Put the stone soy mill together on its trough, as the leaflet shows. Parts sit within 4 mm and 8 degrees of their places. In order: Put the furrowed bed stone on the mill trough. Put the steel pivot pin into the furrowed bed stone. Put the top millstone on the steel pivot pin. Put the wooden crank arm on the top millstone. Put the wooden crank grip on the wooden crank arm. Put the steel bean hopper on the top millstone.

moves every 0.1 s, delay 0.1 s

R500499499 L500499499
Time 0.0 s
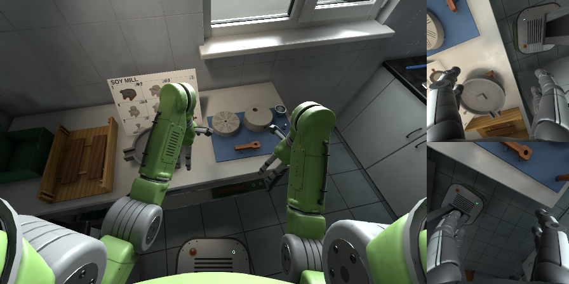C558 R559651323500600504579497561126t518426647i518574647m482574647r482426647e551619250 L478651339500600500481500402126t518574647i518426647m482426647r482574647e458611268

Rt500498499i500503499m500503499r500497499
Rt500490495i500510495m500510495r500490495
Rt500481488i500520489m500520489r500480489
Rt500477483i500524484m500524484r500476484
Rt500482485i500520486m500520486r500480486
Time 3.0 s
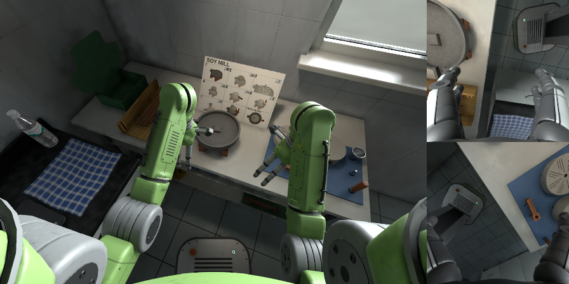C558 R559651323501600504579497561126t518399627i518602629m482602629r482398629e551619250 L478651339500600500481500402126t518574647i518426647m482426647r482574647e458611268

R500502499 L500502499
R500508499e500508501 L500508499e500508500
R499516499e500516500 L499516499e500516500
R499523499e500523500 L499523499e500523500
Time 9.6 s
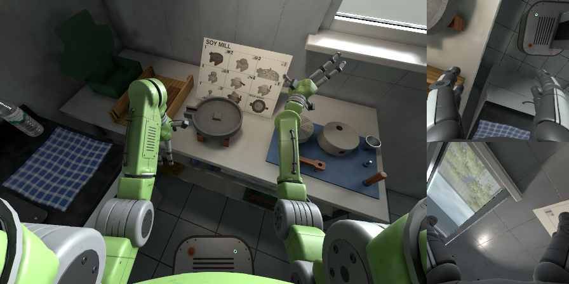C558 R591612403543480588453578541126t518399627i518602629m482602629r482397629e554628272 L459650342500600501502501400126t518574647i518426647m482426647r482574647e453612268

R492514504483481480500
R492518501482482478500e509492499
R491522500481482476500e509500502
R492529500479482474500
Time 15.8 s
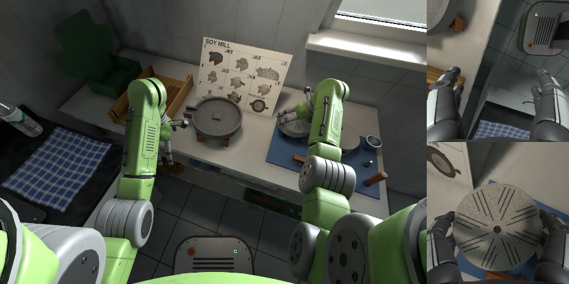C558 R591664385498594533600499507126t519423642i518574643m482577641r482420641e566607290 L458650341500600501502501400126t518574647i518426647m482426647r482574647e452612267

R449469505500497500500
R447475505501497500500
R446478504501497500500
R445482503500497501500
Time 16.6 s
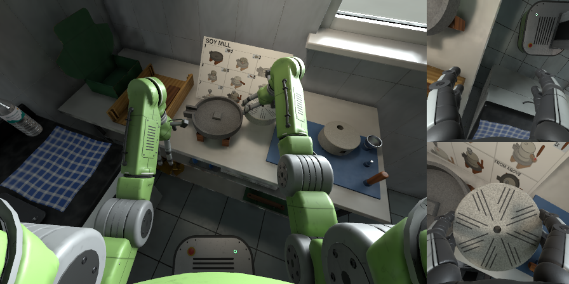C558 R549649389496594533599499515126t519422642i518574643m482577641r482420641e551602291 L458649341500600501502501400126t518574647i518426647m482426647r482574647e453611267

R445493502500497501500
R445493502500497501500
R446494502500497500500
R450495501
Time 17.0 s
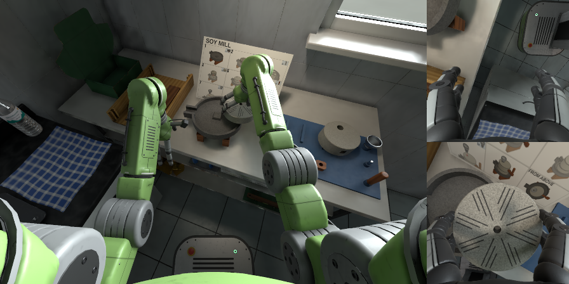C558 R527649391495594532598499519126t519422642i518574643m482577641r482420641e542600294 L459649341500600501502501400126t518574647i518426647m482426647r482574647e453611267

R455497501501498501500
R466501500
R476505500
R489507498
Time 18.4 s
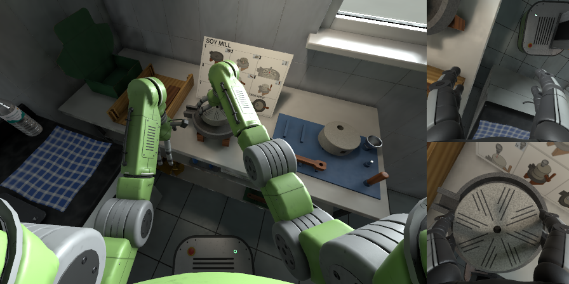C558 R505656392494594533598499521126t519422642i518574643m482577642r482420641e533600298 L459649341500600501502501400126t518574647i518426647m482426647r482574647e453611267

hold
R501494497
hold
R501494497
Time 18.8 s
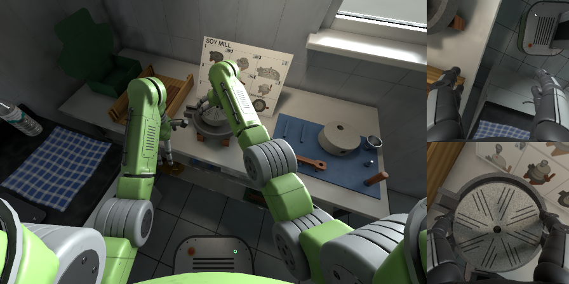C558 R505655392494594533598499521126t519422642i518574643m482577642r482420641e533600298 L459649341500600500502500400126t518574647i518426647m482426647r482574647e453611267

R501496496499499500500
R501499496
R501500496499499501500
R501501497
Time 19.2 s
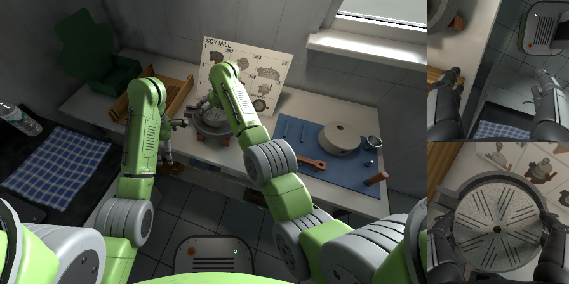C558 R505657392494595532598499522126t519422642i518574643m482577642r482420641e533600298 L459649341500600500502500400126t518574647i518426647m482426647r482574647e453611267

R501503497
R501504497
R500503497
R500505498t500514504i500476505m500474506r500527507
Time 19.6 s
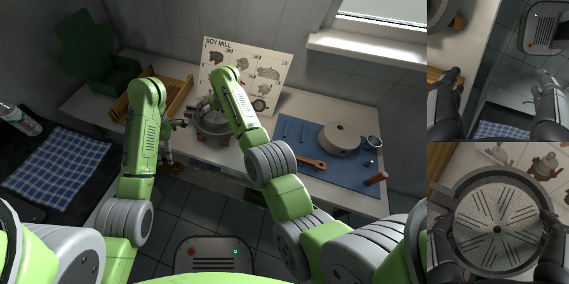C558 R506661392493595531597500522126t519422642i518574643m482577642r482420641e534601297 L459649341500600500502500400126t518574647i518426647m482426647r482574647e453611267

R500504498t500501500i500498501m500498501r500502501
Rt500499500i500501500m500501500r500499499
Rt500499500i500501500r500499499
Rt500498501i500501501m500500501r500499499
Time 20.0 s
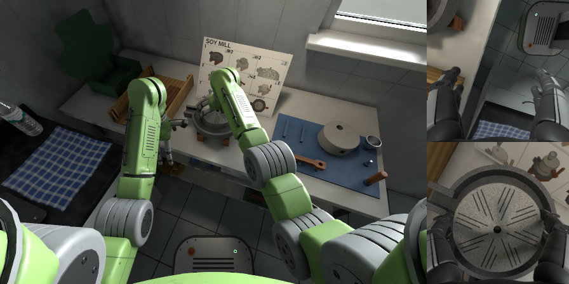C558 R505661393493594532597500523126t520421641i518577642m482579640r482418640e533602299 L458649342500600501502501400126t518574647i518426647m482426647r482574647e453611269

Rt500498500i500501501m500501501r500498499
Rt499494498i500507499m500506500r500487495
Rt499492495i500513494m500510496r500482491
Rt499492495i500512493m500510495
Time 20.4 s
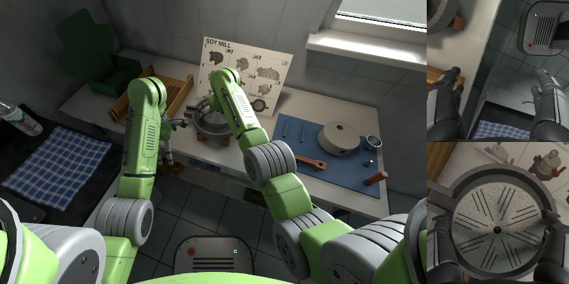C558 R505662393493595532597500522126t520417641i518581642m482585640r482413638e533602299 L459649342500600500502500400126t518574647i518426647m482426647r482574647e453611269

Rt499496497i500506495m500506495
Rt500499499i500500498m500500499r500497497
Ri500499500m500497501
Ri500499501m500496502r500500499
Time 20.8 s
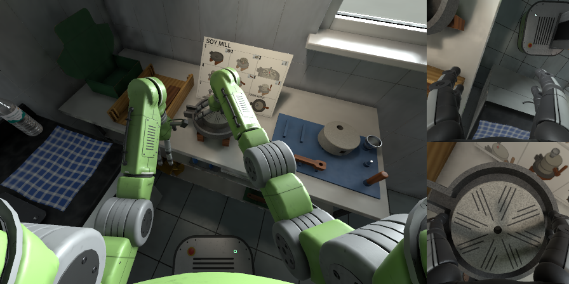C558 R505662392493595531597500522126t519410636i518590636m482592635r482399630e533602299 L459649342500600500502500400126t518574647i518426647m482426647r482574647e453611268

Rr500502501
Rt500501501r500502502
Rr500503501
Rr500504502
Rr500505503
Rr500504502
Rr500504503
Rr500504503
Rr500503502
hold
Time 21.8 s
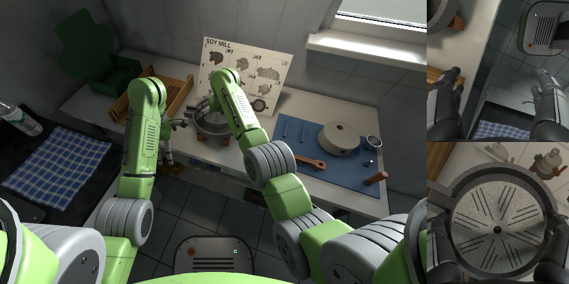C558 R505662392493595531597500522126t519411637i518589637m482589637r482410636e533602299 L459649342500600500502500400126t518574647i518426647m482426647r482574647e453611268

hold
hold
R501500499
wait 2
R500499499
hold
R500498499
R501490498
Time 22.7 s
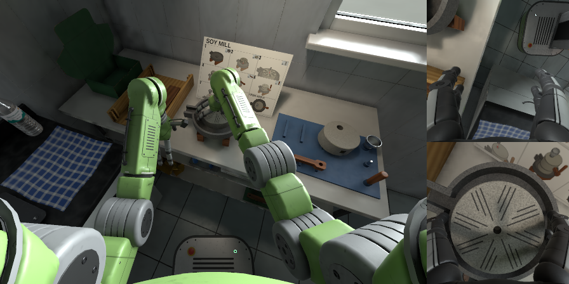C558 R506663392493595531597500522126t519411637i518589637m482589637r482411637e533602299 L459649342500600500502500400126t518574647i518426647m482426647r482574647e453611268

R502479495t500503502i500496503m500498502r500502502
R512471492t500508505i500491506m500492505r500507505
R523469489500501500500t500512508i500487508m500488508r500512508
R539476488501503499500t500511507i500487507m500487508r500513508
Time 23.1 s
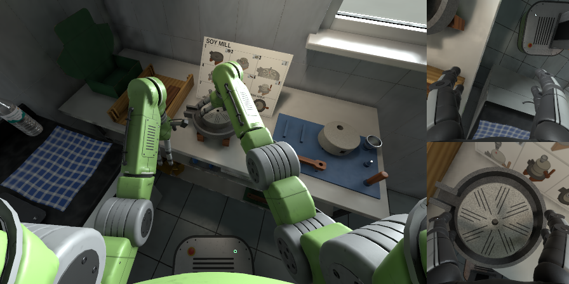C558 R509654390493595532597500522126t519416641i518584641m482585640r482415640e535600297 L459649342500600500502500400126t518574647i518426647m482426647r482574647e453611268

R551486488501505499500t500509505i500487505m500489506r500512506
R558496487501508499500t500508502i500488502m500488503r500512503 L501499499
R559501487502509500500t500507501i500489501m500488501r500512501
R558503486502510499500t500505500i500488500m500488500r500512500
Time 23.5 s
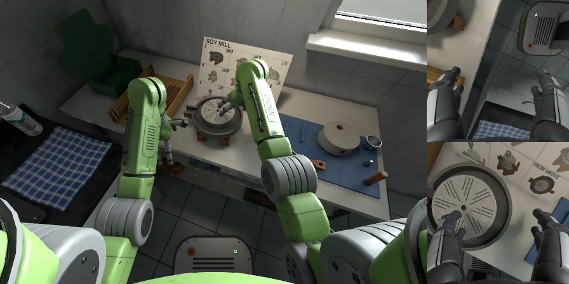C558 R529649386496594534599499514123t519429647i518568647m482570647r482430647e542601290 L459649342500600500502500400126t518574647i518426647m482426647r482574647e453611269

R558503486502510499500t500504500i500489500m500489500r500511500
R558503485502510499500t500507500i500489500m500489500r500511500
R557504485503510499500t500509500i500489500m500489500r500511500
R556504484503511498500t500510500i500489500m500489500r500511500
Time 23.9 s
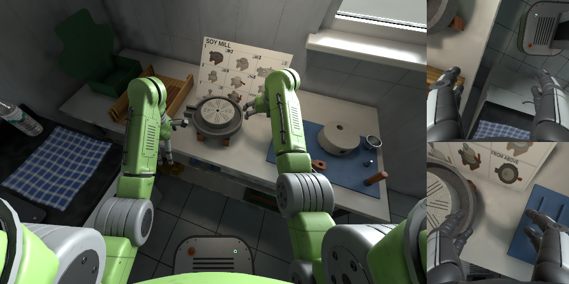C558 R553651380501593538600498500101t519437647i518554647m482556647r482444647e550605281 L459649342500600500502500400126t518574647i518426647m482426647r482574647e453611269

R556504483502511498500t500509500i500489500m500489500r500511500
R556503482502510499500t500509500i500489500m500489500r500512500
R555503482503510499500t500509500i500488500m500489500r500512500
R555504481503510499500t500509500i500488500m500488500r500512500
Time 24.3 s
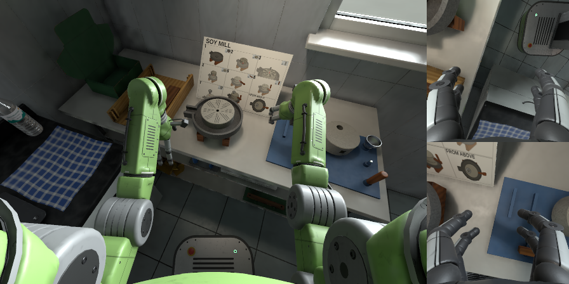C558 R576652374508591541599498486076t519449647i518541647m482543647r482458647e555607274 L458649342500600500502500400126t518574647i518426647m482426647r482574647e453611269

R555504481503510498500t500509500i500488500m500488500r500512500
R555504480502511498500t500509500i500488500m500488500r500512500
R554503480502511499500t500510500i500494500m500489500r500507500
R554503479503510499500t500512500i500494500m500494500r500506500
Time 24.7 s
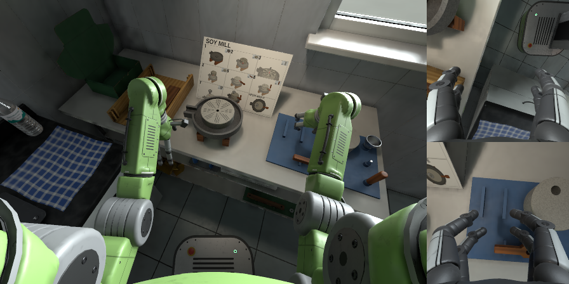C558 R600654366515589542596497471051t519460647i518527647m482529647r482472647e560609270 L458649342500600500502500400126t518574647i518426647m482426647r482574647e453611269

R554503478503510498500t500512500m500496500r500504500
R554504477503510498500t500506499m500498499r500502499
R553503477503510499500t500508497i500486496m500486496r500514496
R553503477503511499500t500503500i500499500m500499500r500501500
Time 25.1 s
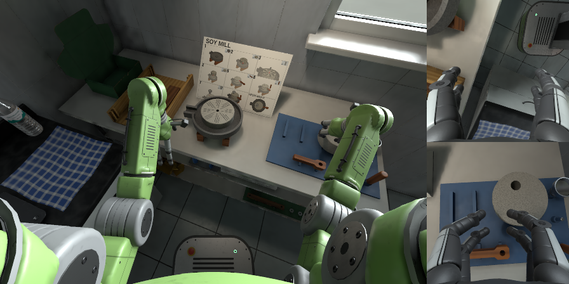C558 R620656359521588543591498459035t519472647i518523647m482524647r482476647e564611267 L458649342500600500502500400126t518574647i518426647m482426647r482574647e453611269

R552503476503511499500t500505499i500495498m500495499r500505499
R552503475503510498500t500513497i500486495m500486495r500514495
R552504474502510498500t500501500i500505501m500504501r500496501
R550506476502508499500i500508502
